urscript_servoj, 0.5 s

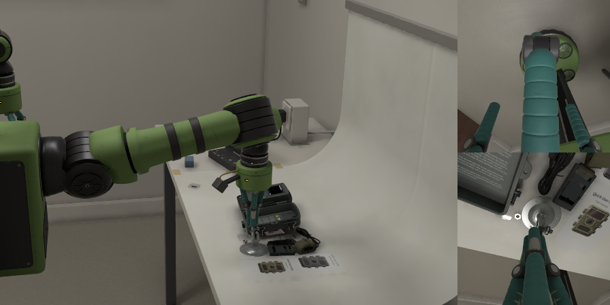R joints 22 106 -45 91 106 -68 27, 315 -587 820, 0 0 -100, -61 -79 0, 2. L joints 109 8 -84 90 -72 98 -96, 411 -41 997, 0 0 -100, 0 -100 0, 102. Torso joints 621. Camera -1060 -217 1512, 92 -21 -34, -21 -98 2
servoj([0.3808, 1.8531, -0.7914, 1.5899, 1.8424, -1.1820, 0.4652]) # right
rq_move(250) # right
servoj([1.8938, 0.1473, -1.4705, 1.5756, -1.2480, 1.7112, -1.6748]) # left
rq_move(0) # left
set_torso([0.621])

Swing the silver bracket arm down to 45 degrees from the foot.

servoj([0.3596, 1.7696, -0.7053, 1.5335, 1.7775, -1.2444, 0.4859]) # right
rq_move(255) # right
servoj([1.8938, 0.1463, -1.4706, 1.5741, -1.2479, 1.7115, -1.6752]) # left
